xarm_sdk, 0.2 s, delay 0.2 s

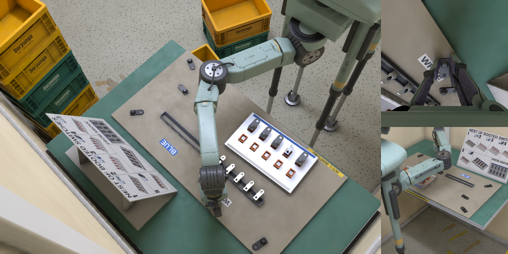R 829 102 28, 0 0 -100, 79 -62 0, 22. Base. Camera 1084 375 1376, -27 -35 -90, -68 73 -8
arm.set_servo_cartesian([829.0, 101.8, 27.7, 179.8, 0.2, 51.8])
arm.set_gripper_position(158)
base.move(0.0, 0.0, 0.0)

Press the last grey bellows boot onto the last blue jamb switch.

arm.set_servo_cartesian([828.9, 101.9, 49.2, 179.8, 0.2, 51.8])
arm.set_gripper_position(88)
base.move(-0.1, -0.1, 0.0)
